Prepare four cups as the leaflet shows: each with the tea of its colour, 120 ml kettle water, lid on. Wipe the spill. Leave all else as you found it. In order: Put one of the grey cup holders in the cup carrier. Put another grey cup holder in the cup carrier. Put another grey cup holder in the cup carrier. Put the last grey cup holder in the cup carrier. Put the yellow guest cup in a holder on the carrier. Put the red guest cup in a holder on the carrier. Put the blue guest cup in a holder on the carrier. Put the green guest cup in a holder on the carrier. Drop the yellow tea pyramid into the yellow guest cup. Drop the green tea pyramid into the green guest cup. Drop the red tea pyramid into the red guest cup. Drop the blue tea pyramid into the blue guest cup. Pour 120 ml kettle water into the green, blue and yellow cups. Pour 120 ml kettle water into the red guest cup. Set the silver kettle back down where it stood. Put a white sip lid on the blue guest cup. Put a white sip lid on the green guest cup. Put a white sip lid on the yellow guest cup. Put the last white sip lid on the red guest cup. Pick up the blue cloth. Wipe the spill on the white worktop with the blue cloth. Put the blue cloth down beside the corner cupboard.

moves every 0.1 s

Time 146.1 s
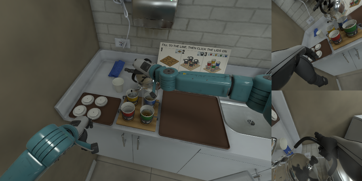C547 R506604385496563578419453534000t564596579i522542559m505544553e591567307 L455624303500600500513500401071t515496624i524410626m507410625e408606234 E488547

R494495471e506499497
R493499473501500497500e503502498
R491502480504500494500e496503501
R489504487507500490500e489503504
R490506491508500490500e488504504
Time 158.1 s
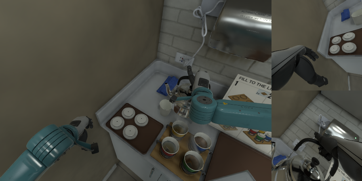C547 R566603355521576561536436568000t565595580i522542558m505544553e615572284 L454625303500600500513500401071t515496624i524410626m507410625e408606234 E488547

hold
hold
hold
R506503505500501501500
R511508512
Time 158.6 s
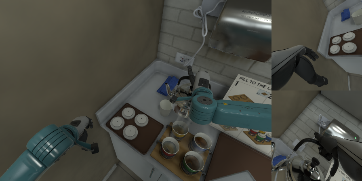C547 R567603355522576561536436567000t565595580i522542558m505544553e616571284 L455625303500600500513500401071t515496624i524410626m507410625e408606234 E488547

R517512517500502502500
R521514520501503502500
R523515522501503502500
R522516523500503502500
R522515522500503502500
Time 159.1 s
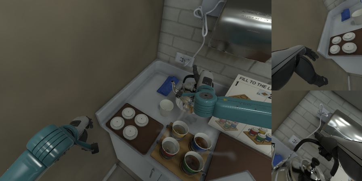C547 R578611366523576561541436565000t565595580i522542558m505544553e616571282 L455625303500600500513500401071t515496624i524410626m507410625e408606234 E488547

R521515522501502502500
R522515521501502502500
R521515520501502502500e496501504
R520514519e496501505
R518514518500501501500e495503505
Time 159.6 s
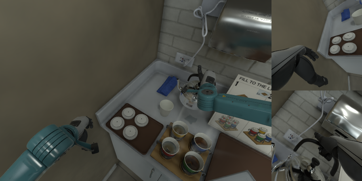C547 R589620378523576561545436562000t565595580i522542558m505544553e614573284 L455625303500600500513500401071t515496624i524410626m507410625e408606234 E488547

R518514516e494505505
R517513515e494505504
R516513515e494505504
R516513514e493505505
R516513513e493505505
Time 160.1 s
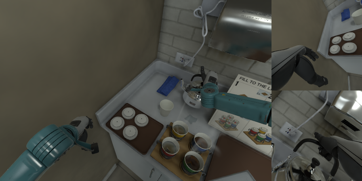C547 R598628386523576561546436562000t565595580i522542558m505544553e611576286 L455625303500600500513500401071t515496624i524410626m507410625e408606234 E488547

R515512513e492505506
R513511512e491506506
R511509510e492505505
R507505505e496503504
Re500500502
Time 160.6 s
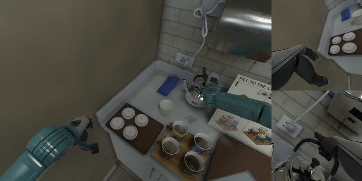C547 R604634392523576561546436562000t565595580i522542558m505544553e607578288 L455625303500600500513500401071t515496624i524410626m507410625e408606234 E488547

hold
hold
hold
hold
hold
